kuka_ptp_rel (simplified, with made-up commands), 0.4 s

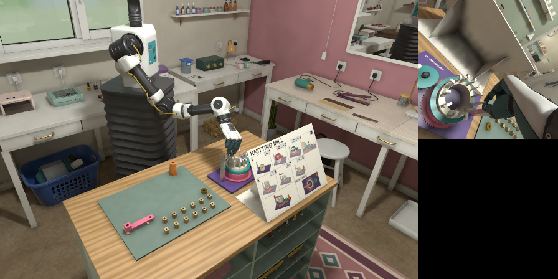R joints 29 -3 75 -33 -77 29, 564 -285 953, -9 -20 -97, 84 -54 3, 0, tips 15 40 125, 16 55 126, 7 45 62, -10 43 56, -22 42 51. Torso joints 446. Base. Camera 753 -1387 1672, -22 83 -51, 96 27 2

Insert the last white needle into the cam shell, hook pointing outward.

PTP_REL {A1 0.86, A2 0.16, A3 -2.69, A4 0.29, A5 0.38, A6 0.45}
